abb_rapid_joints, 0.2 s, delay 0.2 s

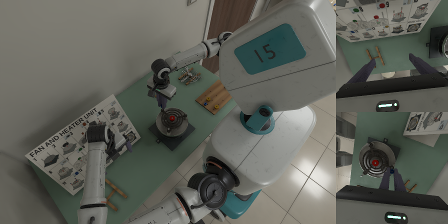R joints 98 6 -95 80 -81 87 -26, 462 28 990, 0 0 -100, 99 17 0, 14. L joints 114 75 -109 114 -83 91 39, 391 363 999, 0 0 -100, 0 -100 0, 124. Torso joints 391. Camera 59 388 1809, 37 -37 -85, -71 -71 0
T_ROB_R: MoveAbsJ [98.2,6.1,-94.8,80.2,-81.4,87.4,-26.3], vmax, fine, tool0;
T_ROB_R: g_MoveTo 13.9;
T_ROB_L: MoveAbsJ [114.1,74.7,-109.4,114.3,-82.8,90.9,38.9], vmax, fine, tool0;
T_ROB_L: g_MoveTo 124.3;
Set_torso [390.8];

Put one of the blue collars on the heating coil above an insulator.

T_ROB_R: MoveAbsJ [97.6,6.2,-95.2,80.4,-81.9,86.8,-26.8], vmax, fine, tool0;
T_ROB_R: g_MoveTo 0.0;
